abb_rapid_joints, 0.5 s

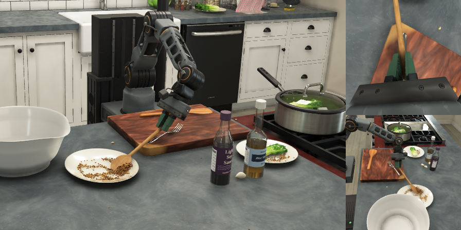R joints 7 31 87 -36 63 -115, 562 -166 1000, 0 -53 -85, -82 -49 31, 12. Torso joints 470. Camera 2032 -1020 1638, -81 49 -33, 50 86 5
MoveAbsJ [7.5,30.9,86.9,-36.3,62.8,-115.5], vmax, fine, tool0;
g_MoveTo 11.5;
Set_torso [469.9];

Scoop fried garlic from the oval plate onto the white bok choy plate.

MoveAbsJ [9.7,26.4,92.6,-31.4,51.4,-110.0], vmax, fine, tool0;
g_MoveTo 0.0;
